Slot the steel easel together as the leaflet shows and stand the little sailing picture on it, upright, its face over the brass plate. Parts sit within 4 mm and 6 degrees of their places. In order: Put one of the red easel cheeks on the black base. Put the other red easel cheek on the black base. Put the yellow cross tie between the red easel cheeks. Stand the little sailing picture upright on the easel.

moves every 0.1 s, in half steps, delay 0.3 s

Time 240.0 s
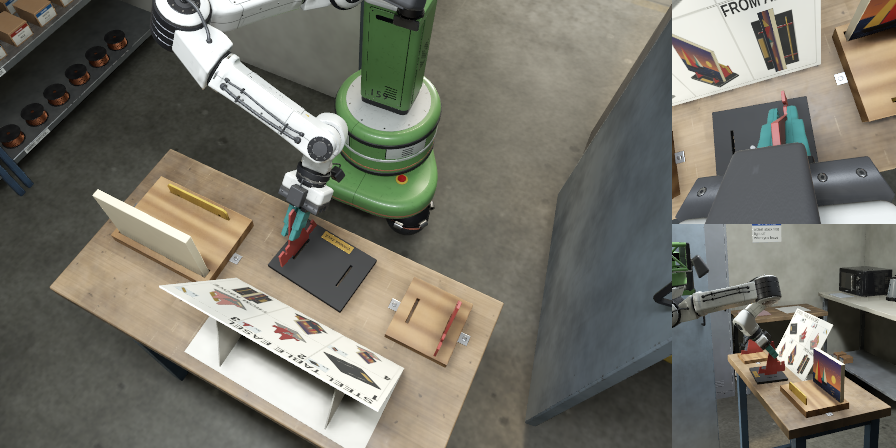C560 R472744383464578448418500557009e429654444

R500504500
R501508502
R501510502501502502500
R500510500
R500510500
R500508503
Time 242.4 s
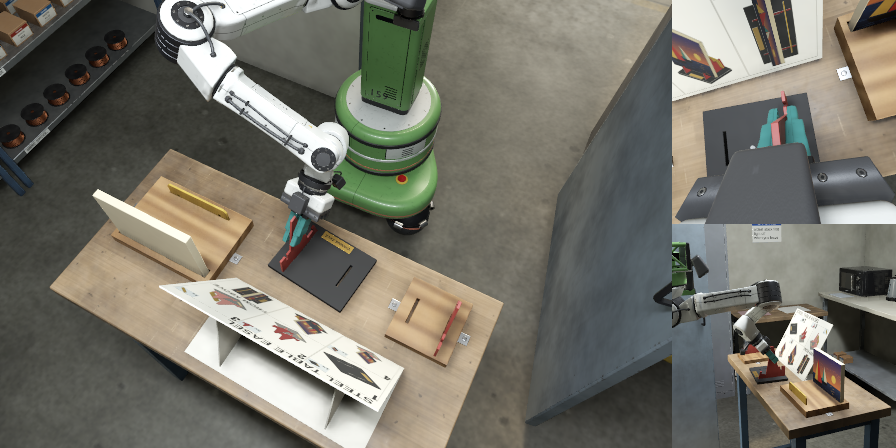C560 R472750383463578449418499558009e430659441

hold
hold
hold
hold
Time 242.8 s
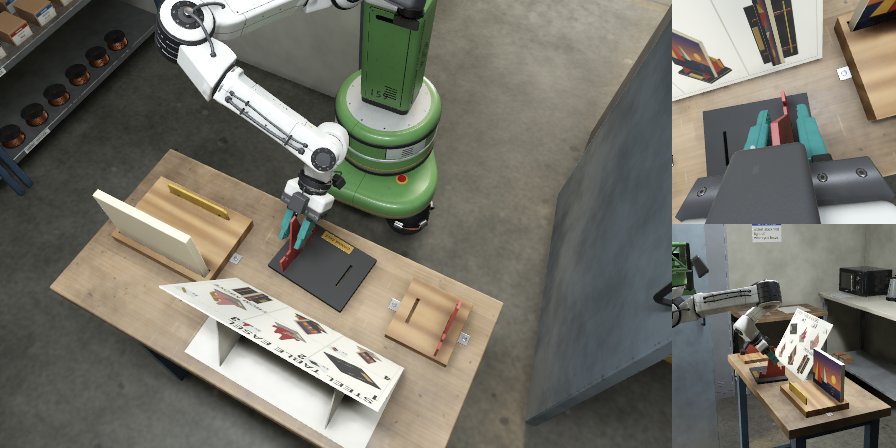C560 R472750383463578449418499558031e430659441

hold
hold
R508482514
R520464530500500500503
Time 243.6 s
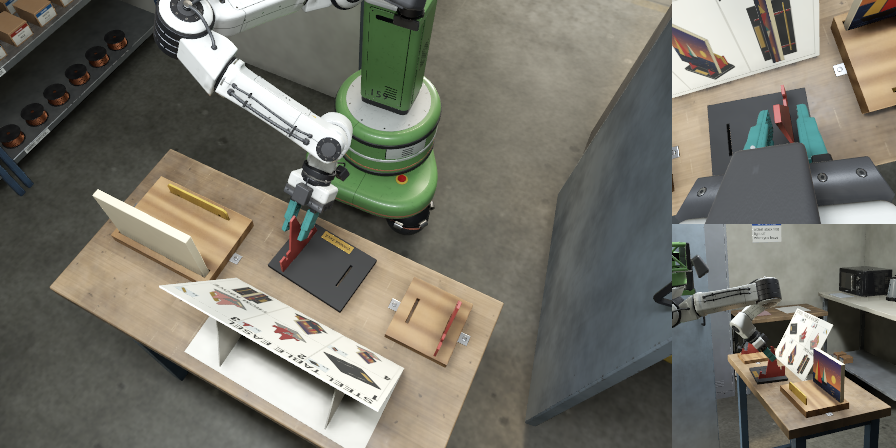C560 R476744388463578449418500558031e431654442

R585462489500498500500
R592482459498496501500
R594496442498496501500
R595498439498496501500
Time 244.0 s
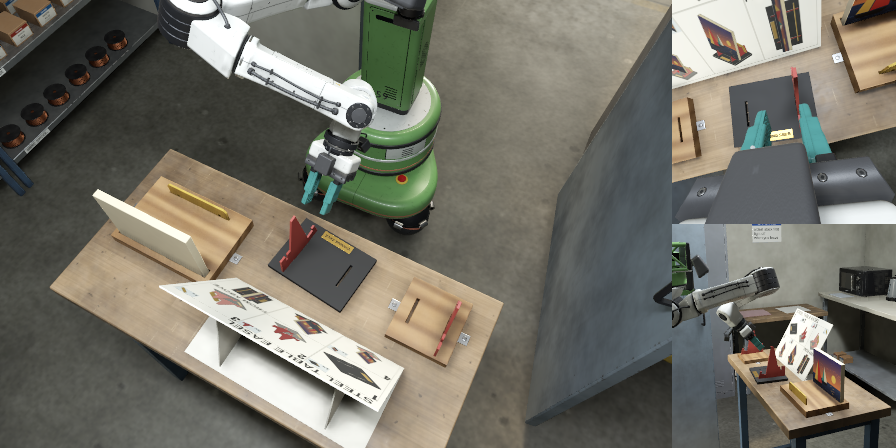C560 R490731393464578448417500556036e439647436

R592498439500496500500
R593500441499494498503e574524452
R593498441497494500500e575526457
R593498441
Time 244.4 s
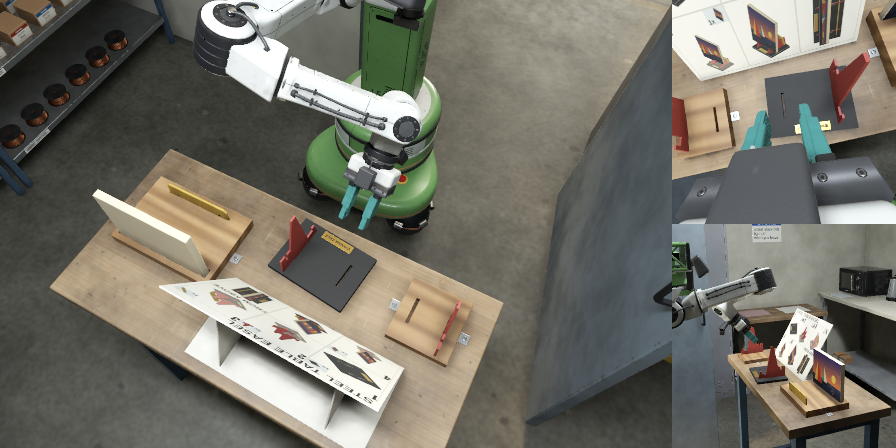C560 R509731380465577447416499554036e456651422

R592498439498496501500
R592500439500494500500
R592500439499494498500
R592500439497494500500
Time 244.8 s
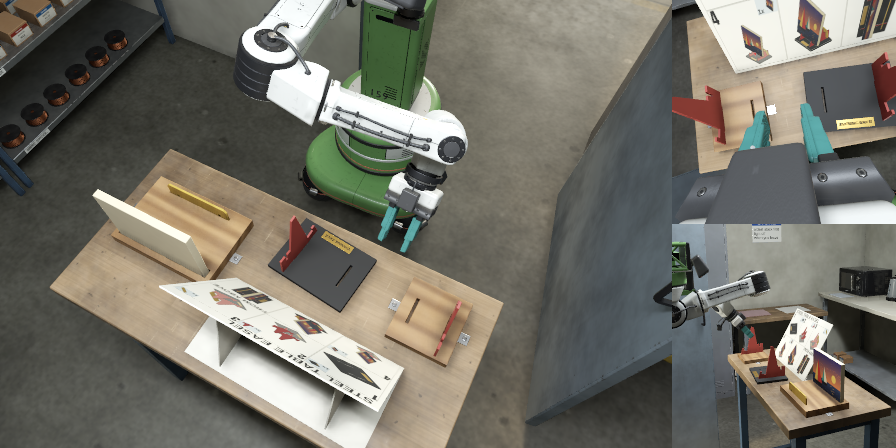C560 R529731367466576445414500552039e473656413

R587502440
R579506442
R560508451499498498500
R540510464
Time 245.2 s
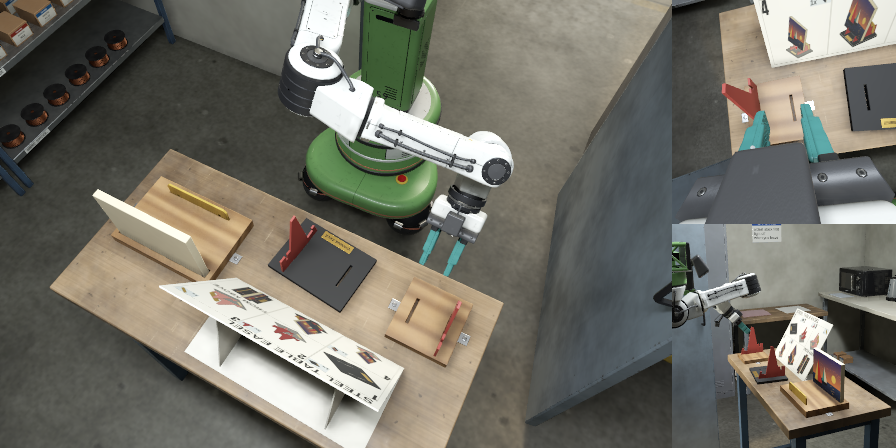C560 R548731354468576444413500549039e491660409

R517504479
hold
R500500500498498501500
hold
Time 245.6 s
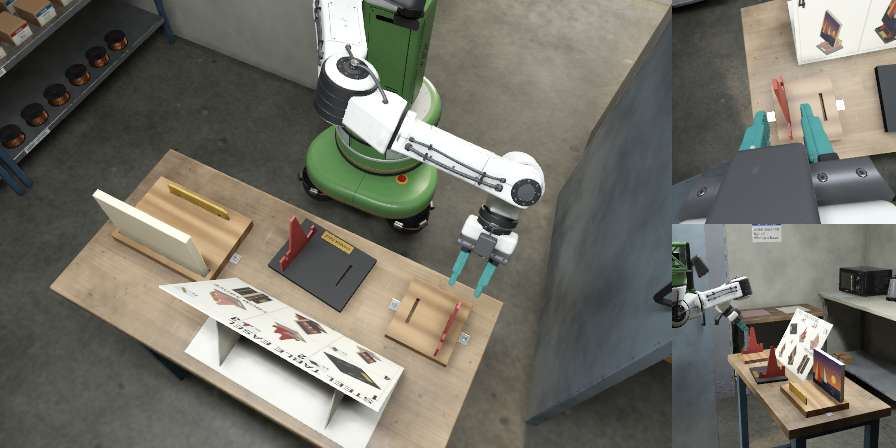C560 R557733346469576443412500548039e502664408

hold
R491518485500500500494
R484538469500500500487
R475556458
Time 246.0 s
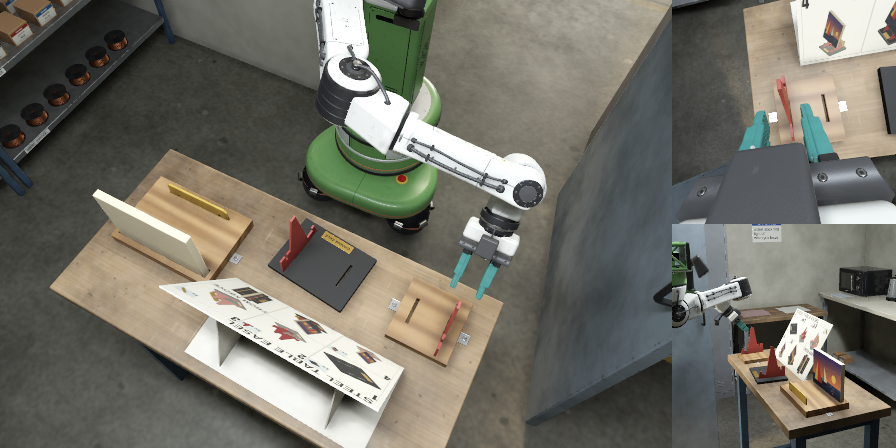C560 R558733346469576443412500548039e502664408

R476560456499500498486
R478554459
R484540469
R491520485500498500500
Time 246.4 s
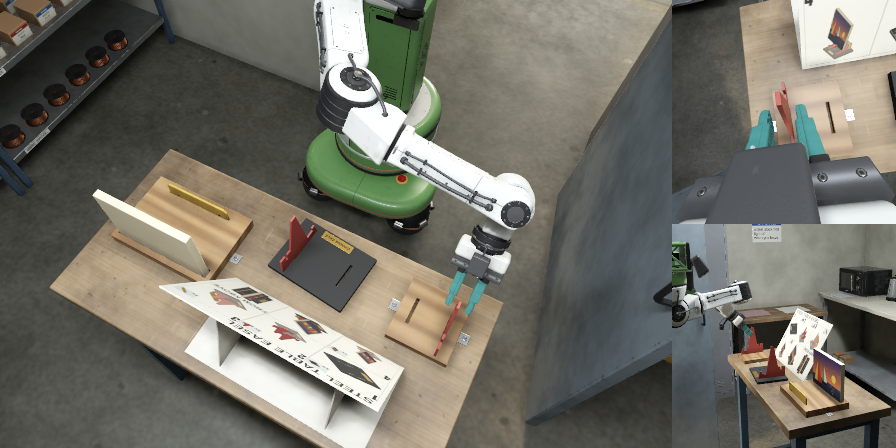C560 R553743338469576443412500548023e502670408

hold
R499498498
R500498500500500500476
R500500500
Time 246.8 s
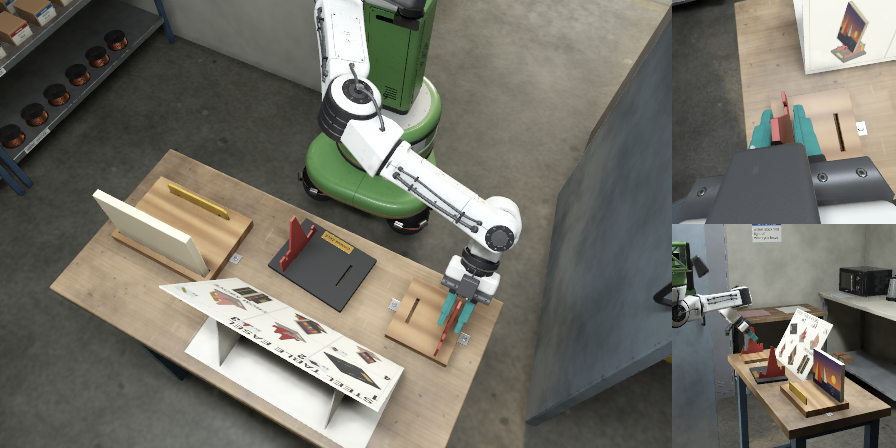C560 R551749334469576443412500547023e503674408

hold
hold
hold
hold
hold
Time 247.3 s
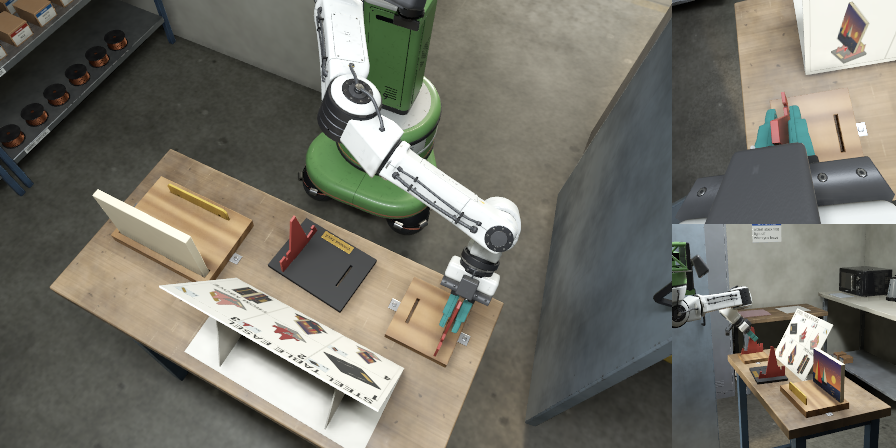C560 R551749334469576443412500547009e503674408

hold
R500472500
R500444500
R500410500e481456502
R498396504
R483396511500502500500
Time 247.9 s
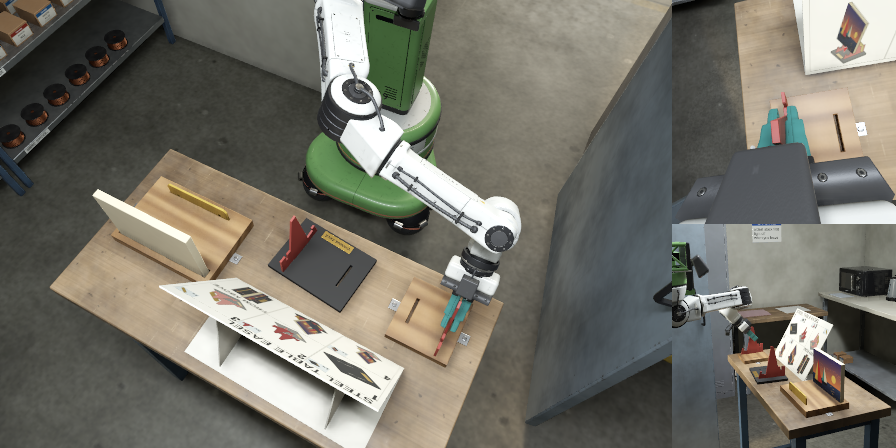C560 R551746334469576442412500547009e502671408

R462414522
R434458536500504500500
R412498550500506500500
R402522556500508500500
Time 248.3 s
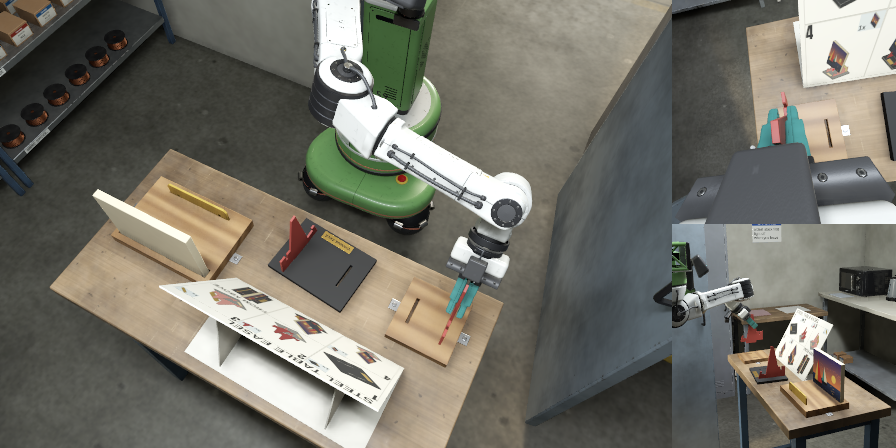C560 R548726336469576443412500548009e495660409

R400526557500508500500
R400526557500508500500
R399528556500506500500
R400528557500506500500e413504535
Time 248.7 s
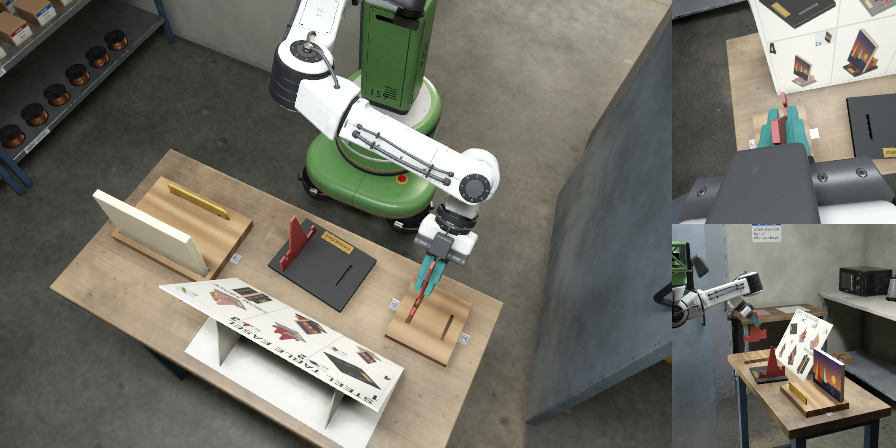C560 R531725346467576444414500551009e476656412

R404532556501506502500e421506536
R417540549503506500500
R432548540
R454550528500504500500
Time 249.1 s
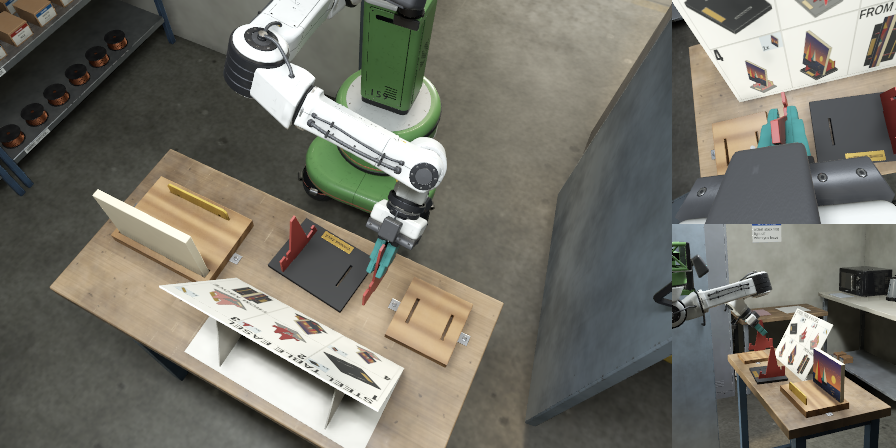C560 R510732358465576445416501555009e458656420

R473544518
R490524510
hold
R500498500
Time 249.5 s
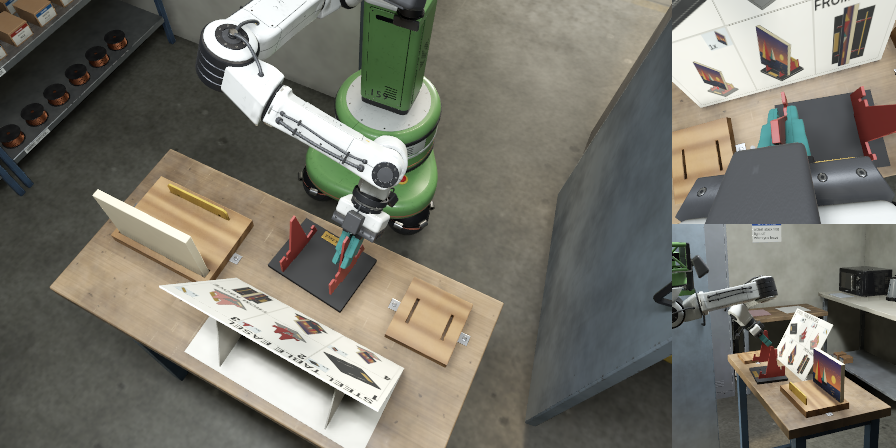C560 R497742365463576446418500557009e450660423

hold
hold
R501498502
R501504502
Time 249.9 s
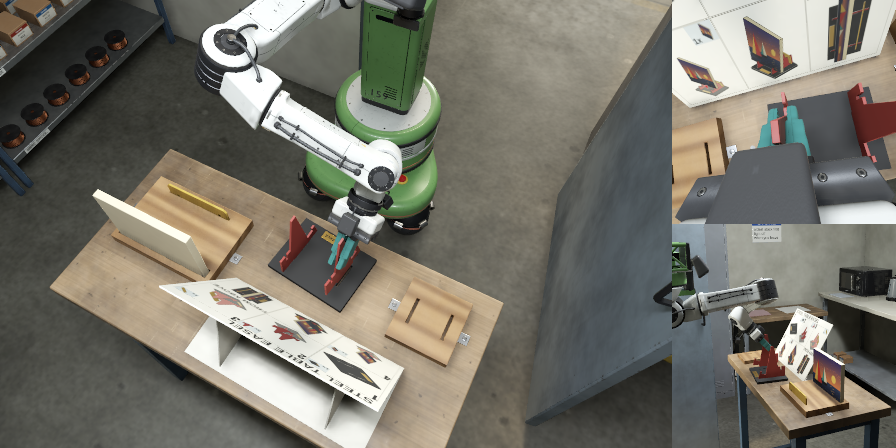C560 R496744366463576447418500557009e450661423

R500508500
R502510499
R500508500
R501510502
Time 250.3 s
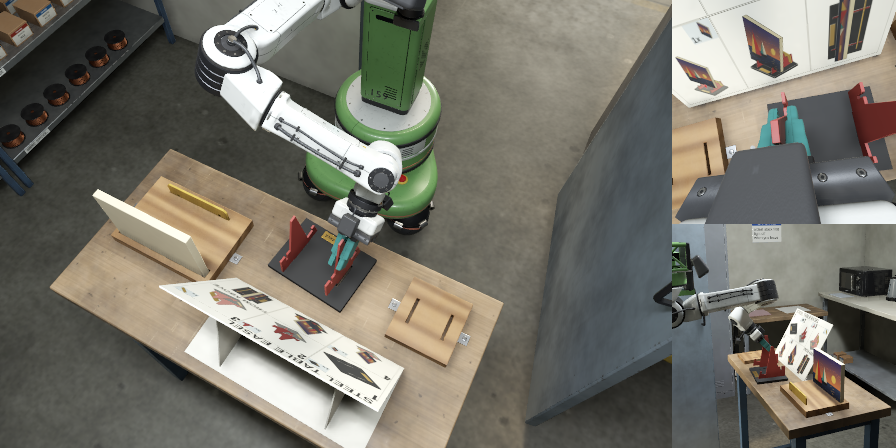C560 R496745366463576447418500557009e450661423

R500510503
R501510502
R500508500
R500508500
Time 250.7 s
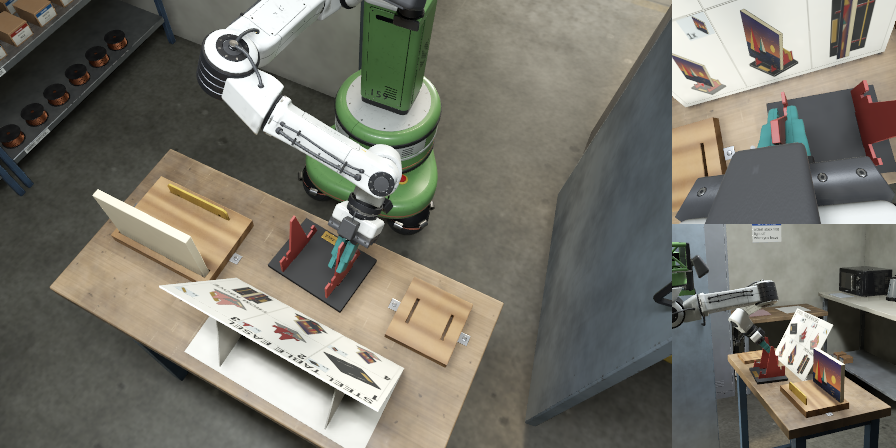C560 R496748366463576447418500557009e450663423

R501508502
R501510502
R500508500
R500498500
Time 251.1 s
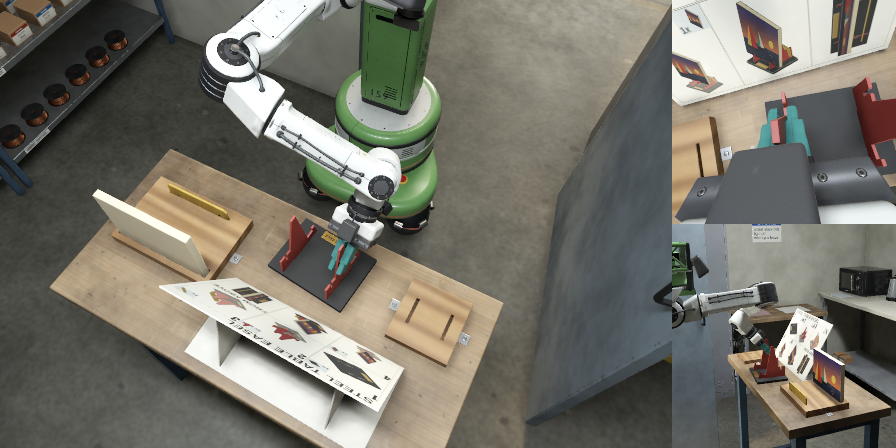C560 R496750366463576447418500557009e451665422

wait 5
R500500500500500500522
hold
R500498500
hold
hold
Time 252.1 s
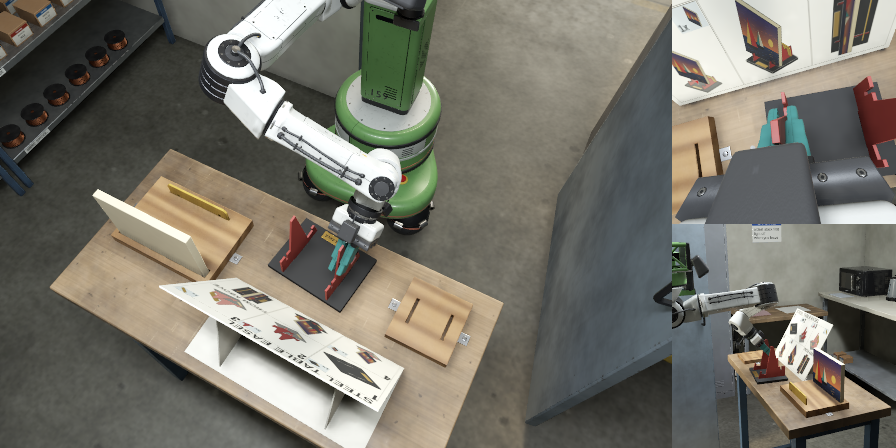C560 R496751366463576447418500557009e451665422

hold
hold
hold
hold
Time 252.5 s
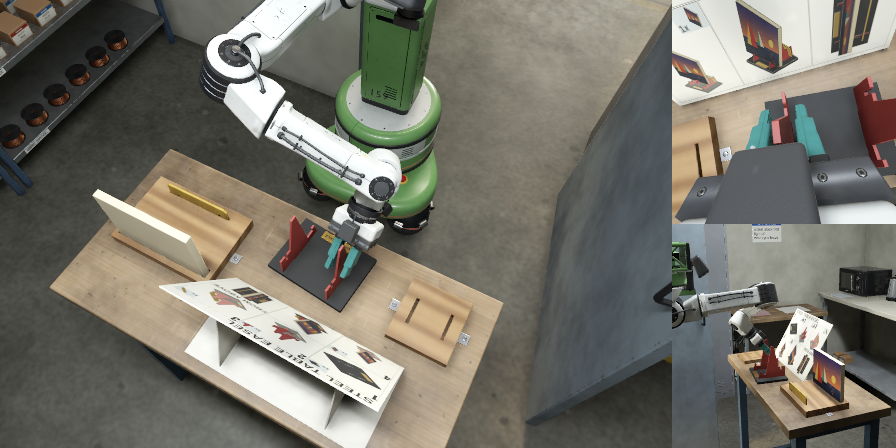C560 R496750365463576447418500557031e451665422

R511482514
R522464531500500500503
R534442547
R535432559500500497505
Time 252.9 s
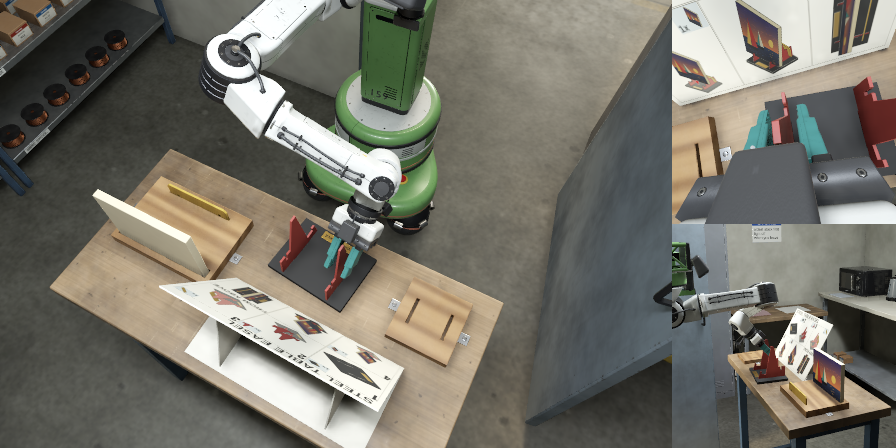C560 R496750366463576447418500557031e451664422

R519432567502508493500
R493442569503518488500
R464464558505526484500
R443486544505530481500
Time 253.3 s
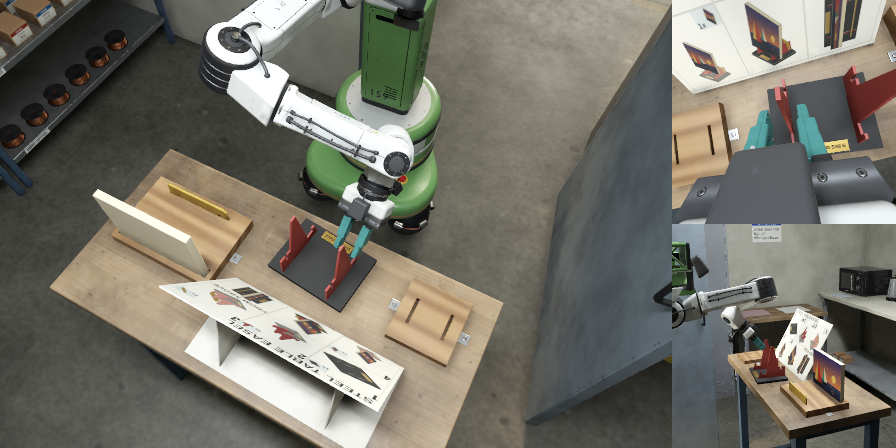C560 R503738376464576447418501557032e451655424

R431498535504532479500
R431500535504532479500e423514564
R431502535507530479500
R430502534507530479500
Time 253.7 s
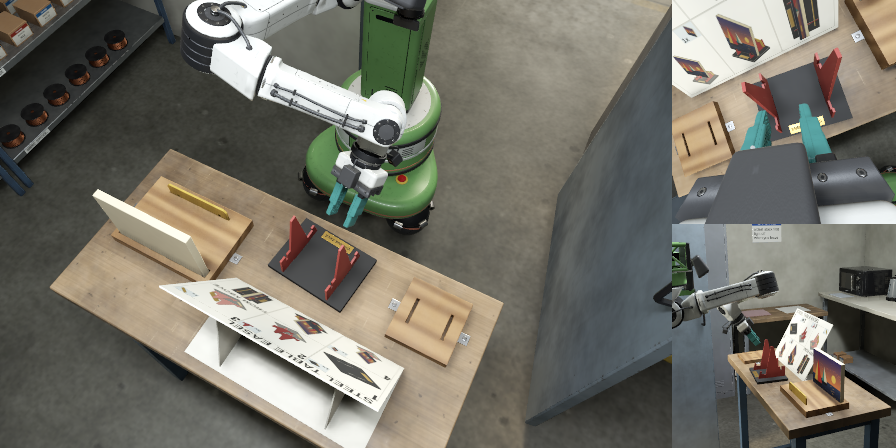C560 R495732387464582456431509572036e439653433

R430504534506532478500
R430504531504532479500
R429508529504530479500
R429510529506530478500
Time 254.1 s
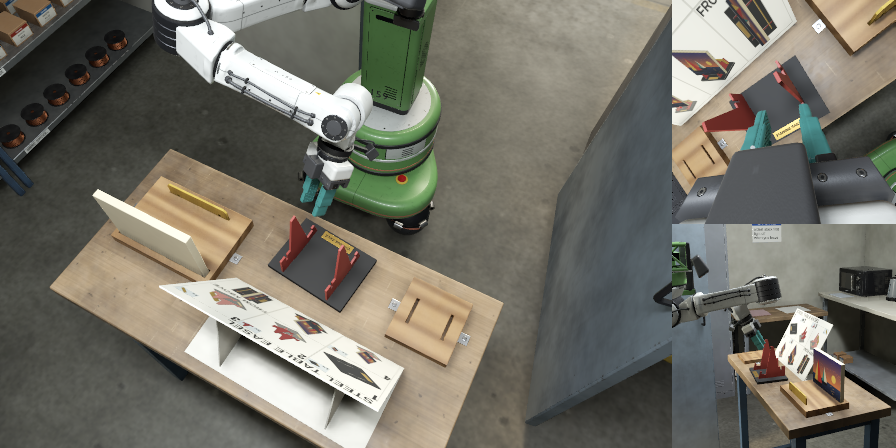C560 R480732395469589467451515586036e425656449

R429514529506530478500
R430516527504530479500
R430518527505530481500
R428520525507532479500
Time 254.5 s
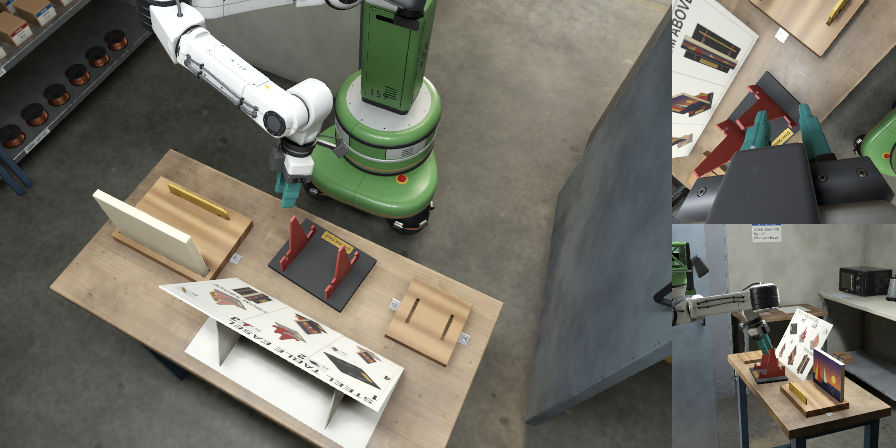C560 R465734401477594476474518595036e414660467

R428522525506532478500
R427524524504530479500e484542571
R429526522504530479500
R428528521504530479500
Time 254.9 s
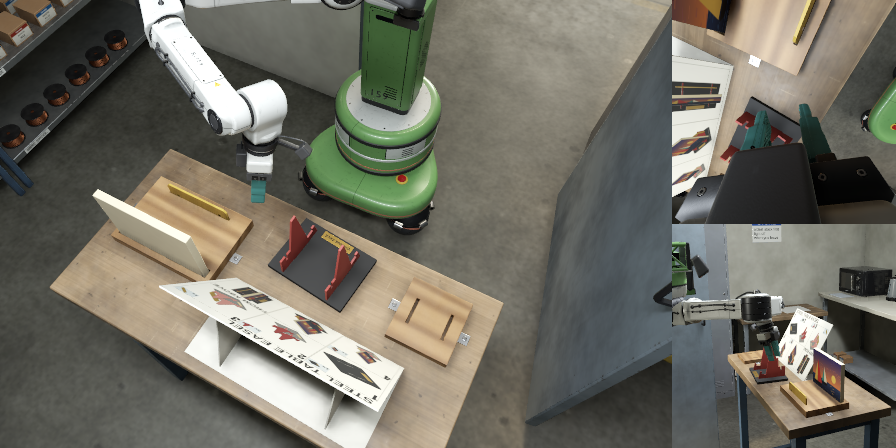C560 R450738407488598484499516599036e409666483

R425530520505530481500
R426532519505530481500
R429532517504530479500
R432530517504528479500
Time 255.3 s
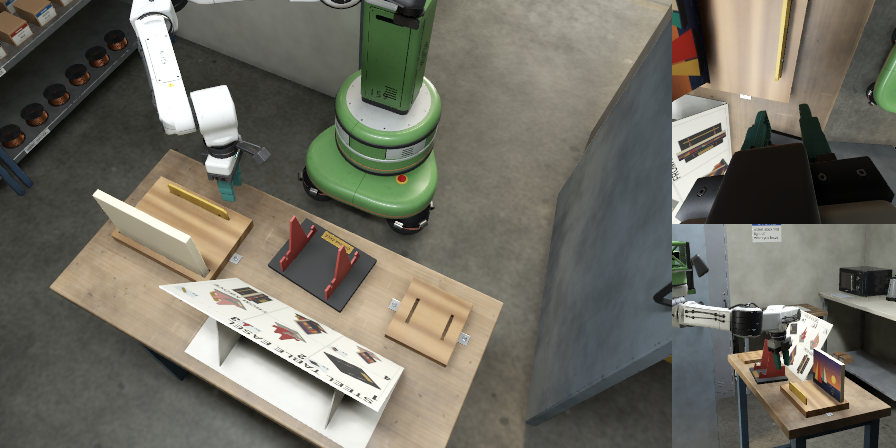C560 R435744411500599489522511597036e407674496

R447524513503522485500
R462516509503516490500
R480508503502508496500
hold
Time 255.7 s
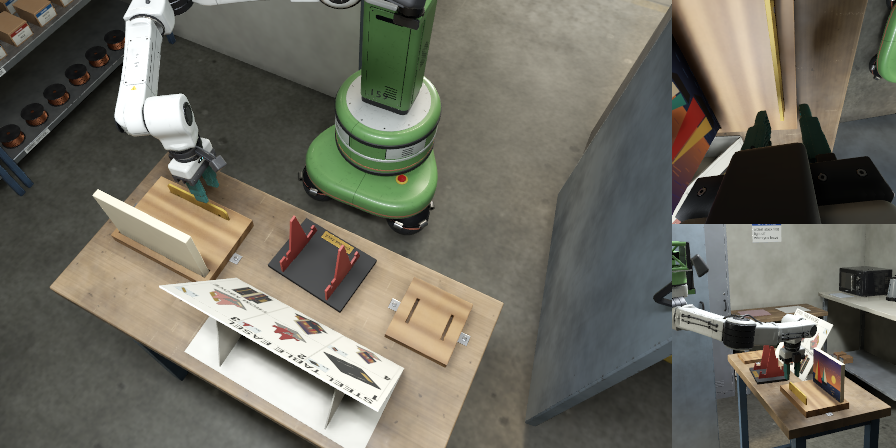C560 R420750415513599491543503590036e407681502

hold
hold
R504522499500500500488
R509546498500502500483
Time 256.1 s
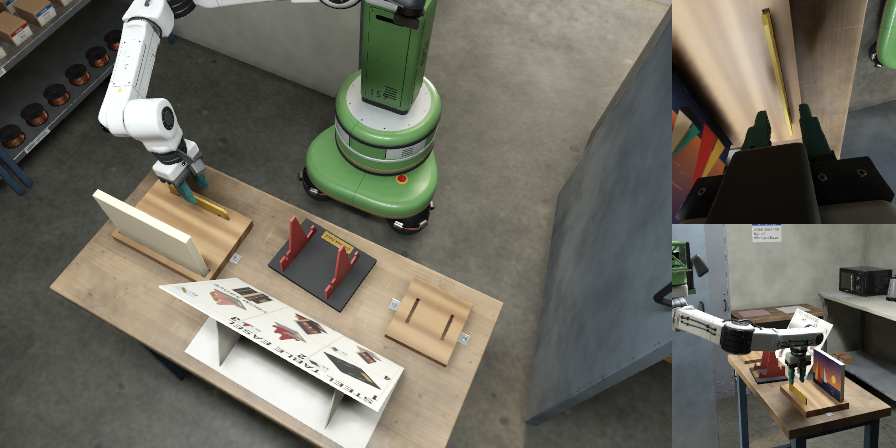C560 R417752416515598491548500588036e407683503

R510556497
R508546497501500502500
R505526496
R502508499
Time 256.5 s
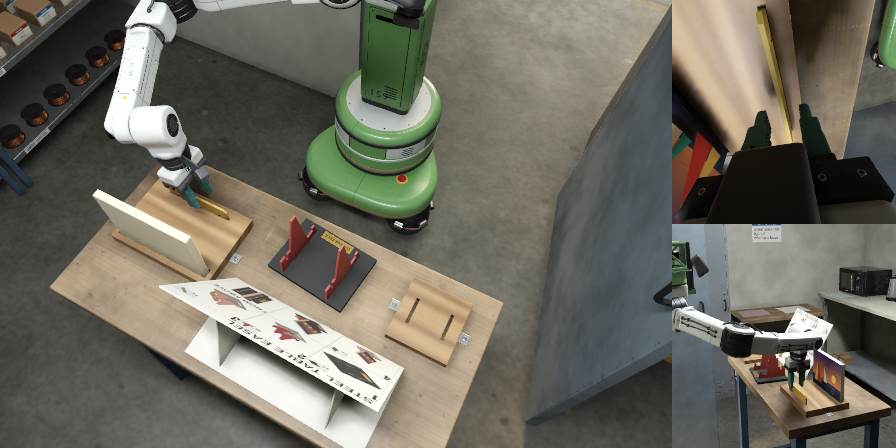C560 R418759415515598491549500587033e408687502

hold
R501500502500500500481
hold
hold
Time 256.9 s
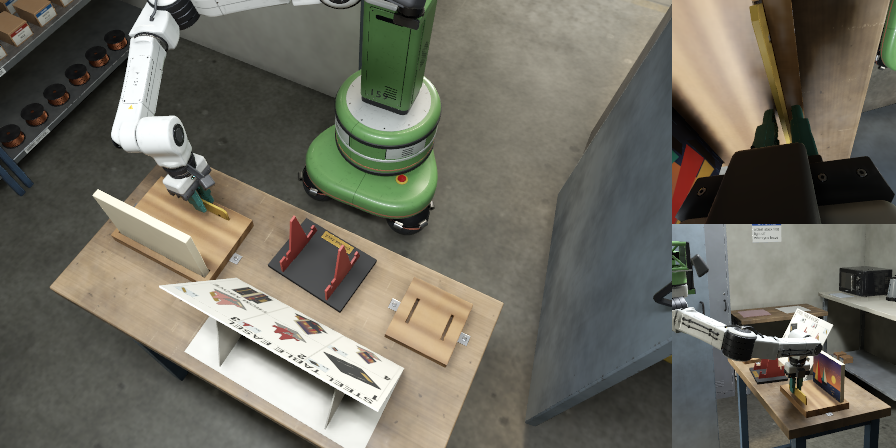C560 R418763415515599492548500588019e408688501

hold
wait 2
R500476500
R502448499
R508418494
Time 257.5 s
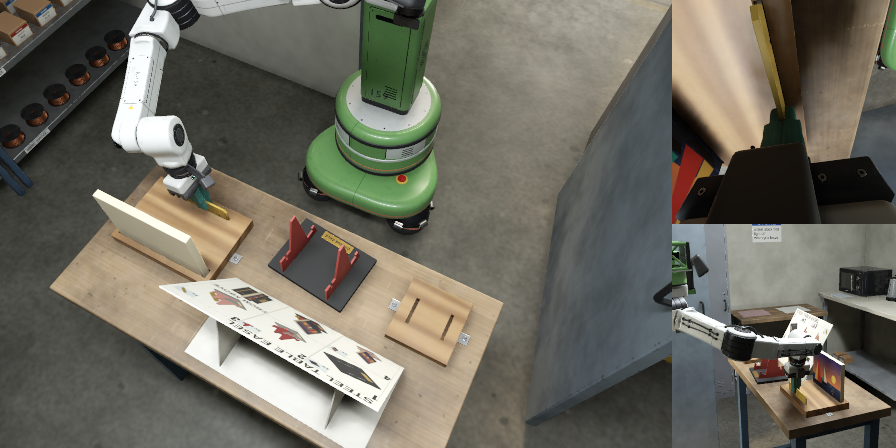C560 R419763415515599492548500588004e408688501

R518408484500502500500
R543424464500504500500
R568452445500506500500
R584474432500508500500e505492425
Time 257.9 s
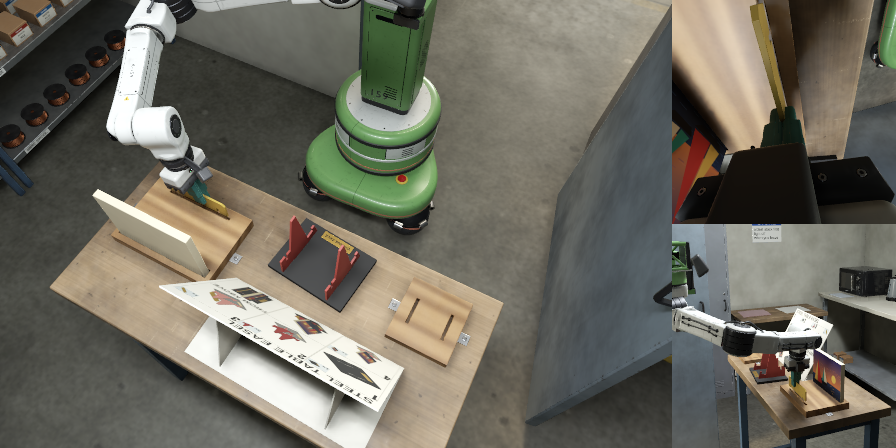C560 R420751414515599492548500587004e407680500

R585484430500508500500
R586488431500508500500
R586488431500508500500
R587492433
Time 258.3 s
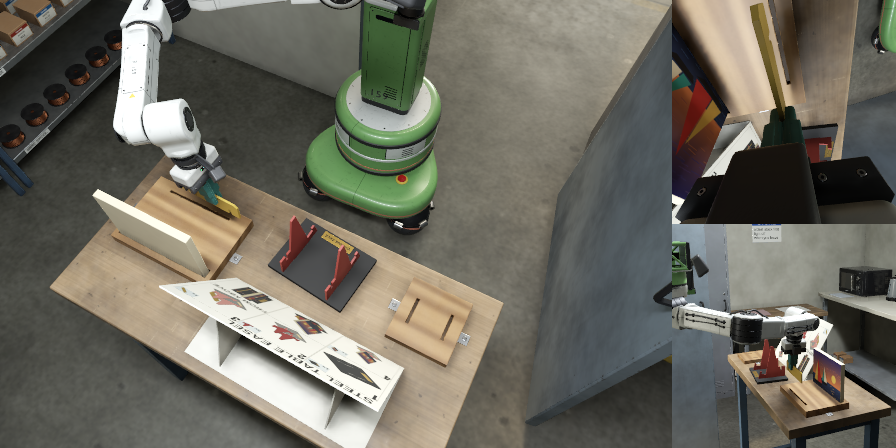C560 R434743402514599491553500585004e408677486

R587494433499504498500
R589496436
R590498440
R592498439
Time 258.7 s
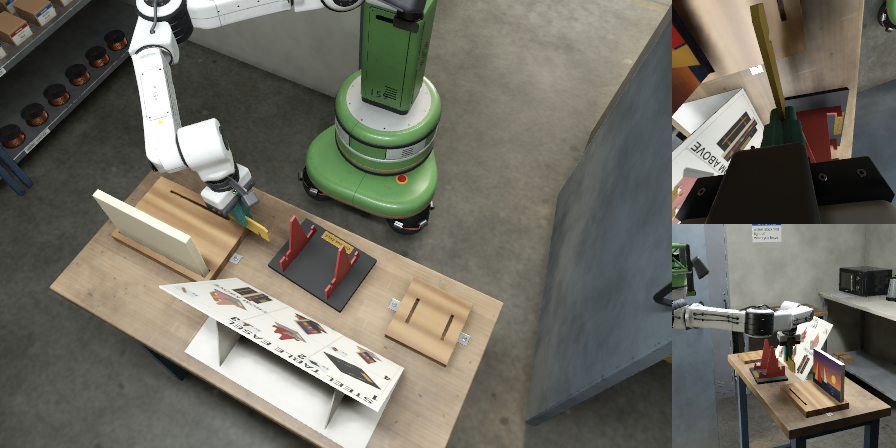C560 R452741388514599491557499582004e413676467

R590500440
R585512447
R577524458
R550532476
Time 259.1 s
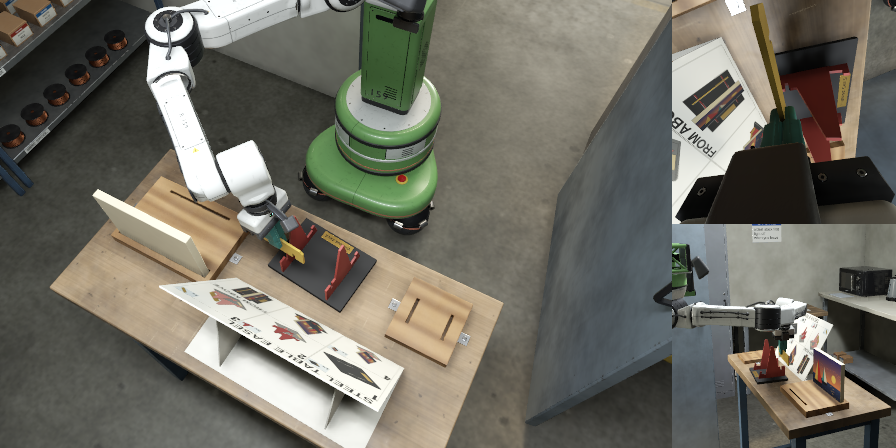C560 R471741374515598490557499582004e423676449

R527534492
R508522501
hold
R500498503
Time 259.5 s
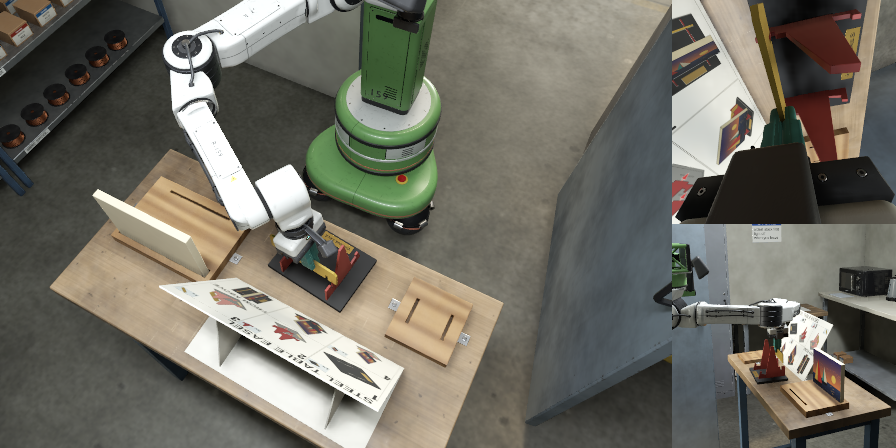C560 R484747367515598490557500582004e430680440

hold
hold
R500498500501500502500
R500502500
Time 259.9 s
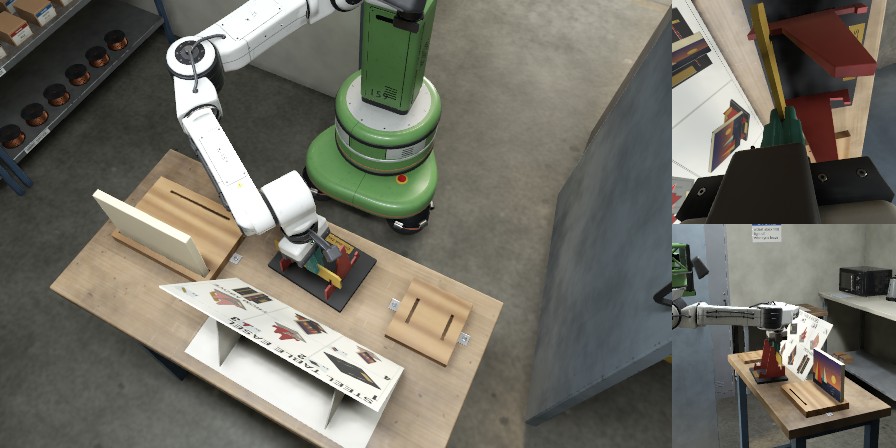C560 R485749367515598490557500582004e430680440

R500506500500500503500
R498508501
R500508500
R500510500
